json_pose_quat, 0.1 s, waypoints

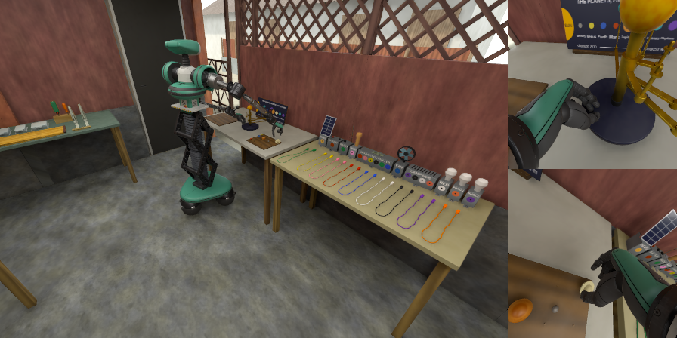R 333 -671 873, 0 0 -100, 88 -47 0, 33, tips 15 14 125, 16 79 126, 6 43 74, -10 40 66, -22 39 60. L 454 -198 841, 13 -52 -85, -97 -26 0, 6, tips 15 -36 124, 24 -57 125, 6 -57 125, -10 -41 66, -22 -39 60. Base. Camera -1255 -1616 1659, 68 51 -53, 60 -80 -1
{"right": {"position": [0.333, -0.671, 0.873], "rotation": [0.001, -0.857, -0.516, 0.000], "gripper": 0.033, "thumb": [0.015, 0.014, 0.125], "index": [0.016, 0.079, 0.126], "middle": [0.006, 0.043, 0.074], "ring": [-0.010, 0.040, 0.066], "little": [-0.022, 0.039, 0.060]}, "left": {"position": [0.454, -0.198, 0.841], "rotation": [0.171, 0.762, -0.585, 0.220], "gripper": 0.006, "thumb": [0.015, -0.036, 0.124], "index": [0.024, -0.057, 0.125], "middle": [0.006, -0.057, 0.125], "ring": [-0.010, -0.041, 0.066], "little": [-0.022, -0.039, 0.060]}, "base": [0.000, 0.000, 0.000]}

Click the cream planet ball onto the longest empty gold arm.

{"right": {"position": [0.314, -0.688, 0.872], "rotation": [0.006, -0.854, -0.521, 0.004], "gripper": 0.034, "thumb": [0.015, 0.013, 0.125], "index": [0.016, 0.080, 0.126], "middle": [0.006, 0.044, 0.074], "little": [-0.021, 0.039, 0.059]}, "left": {"position": [0.453, -0.196, 0.828], "rotation": [0.169, 0.765, -0.584, 0.211], "gripper": 0.012, "thumb": [0.015, -0.036, 0.125], "index": [0.024, -0.057, 0.126], "middle": [0.006, -0.070, 0.130], "little": [-0.021, -0.039, 0.060]}}
